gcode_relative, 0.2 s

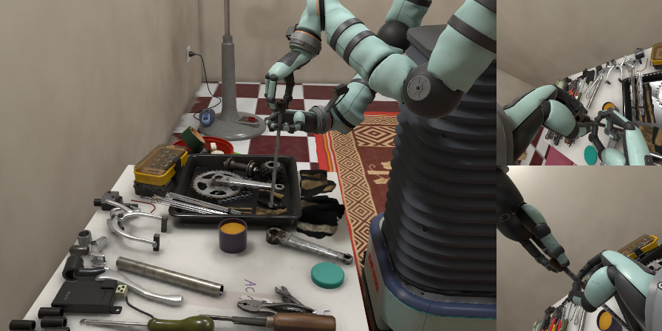R 492 80 605, 37 93 0, 93 -37 0, 0, tips 15 29 90, 16 44 91, 5 38 53. L 487 71 652, 0 0 -100, -69 -73 0, 14, tips 13 -23 105, 18 -49 106, 4 -50 105. Camera 483 937 969, 7 -88 -46, -100 -8 0

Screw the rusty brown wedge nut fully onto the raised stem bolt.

T1 G91 G1 X0.0 Y0.0 Z0.0 A0.0 B0.0 C0.0 S0.3
T1 M100 (thumb) 1.4 0.7 -0.5
T2 G91 G1 X0.0 Y-1.4 Z-0.6 A0.2 B-0.2 C-22.8 S0.4
T2 M100 (thumb) 0.7 -5.5 -2.2
T2 M100 (index) -0.2 2.8 -1.3
T2 M100 (middle) -0.8 2.1 -1.5
